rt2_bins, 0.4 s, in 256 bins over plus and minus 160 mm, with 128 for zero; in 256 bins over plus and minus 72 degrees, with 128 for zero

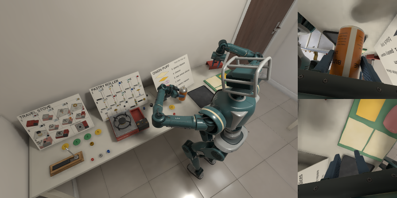R 379 -353 200, 0 0 -100, -92 -39 0, 35. L 399 66 119, -35 -76 -54, 90 -43 2, 65. Base. Camera -129 813 1101, 52 -39 -76, -64 -76 -5

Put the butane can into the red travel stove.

0 128 128 128 128 128 128 174 158 194 159 140 91 113 127 128 128 128
